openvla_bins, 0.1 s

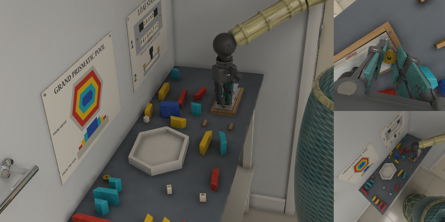R 224 -48 1735, 6 85 53, -91 26 -33, 20. Base. Camera 1791, -5 -85 -52

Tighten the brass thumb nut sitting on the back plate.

128 128 128 128 128 128 90 128 128 128
